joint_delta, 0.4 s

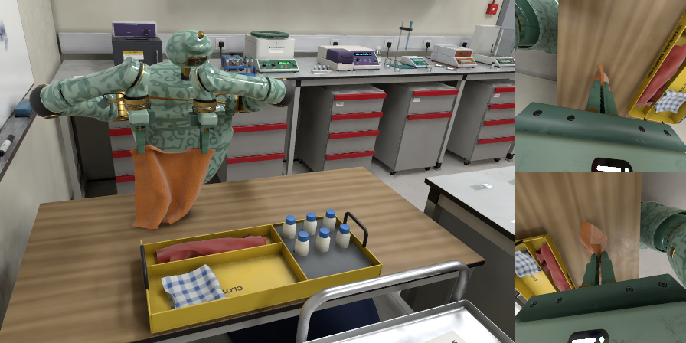R joints 128 43 -82 102 -122 139 101, 501 -201 1026, -1 0 -100, -100 -1 1, 6. L joints 125 8 -81 85 -117 125 127, 503 -19 1007, 1 -4 -100, 100 1 1, 3. Torso joints 167. Base. Camera 1543 -262 1462, -83 34 -44, 35 93 5

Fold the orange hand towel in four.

R535443507461511531517499 L560538487489532555429501 B500500500
